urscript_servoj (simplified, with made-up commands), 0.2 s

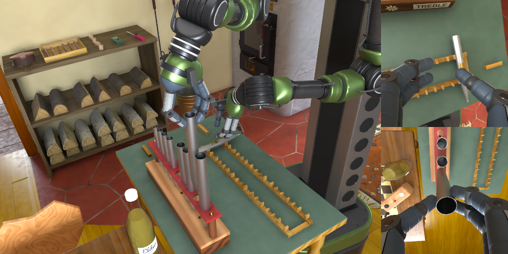R joints -46 58 52 -19 -78 -149, 603 279 377, -6 -2 -100, -97 -24 7, 16, tips 0 -17 144, 12 16 146, -12 16 146. L joints -8 -13 113 55 -80 83, 434 51 155, 32 -29 -90, -16 -95 25, 29, tips 0 24 145, 12 -22 147, -12 -22 147. Torso joints 629. Base. Camera 781 863 767, -24 -79 -56, -93 35 -8
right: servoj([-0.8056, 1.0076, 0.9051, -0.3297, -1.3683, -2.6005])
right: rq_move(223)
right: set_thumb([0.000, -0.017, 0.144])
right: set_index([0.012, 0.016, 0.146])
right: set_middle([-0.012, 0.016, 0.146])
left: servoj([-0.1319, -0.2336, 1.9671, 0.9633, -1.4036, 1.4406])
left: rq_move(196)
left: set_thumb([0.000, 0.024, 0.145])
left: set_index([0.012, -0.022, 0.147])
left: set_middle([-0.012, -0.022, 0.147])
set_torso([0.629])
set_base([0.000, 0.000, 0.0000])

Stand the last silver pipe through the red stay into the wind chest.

right: servoj([-0.8054, 1.0067, 0.9070, -0.3304, -1.3681, -2.6002])
right: rq_move(253)
right: set_thumb([0.000, -0.003, 0.139])
right: set_index([0.012, 0.003, 0.141])
right: set_middle([-0.012, 0.004, 0.142])
left: servoj([-0.3689, -0.1376, 1.8378, 0.7909, -1.2709, 1.8128])
set_base([0.000, 0.000, -0.0004])
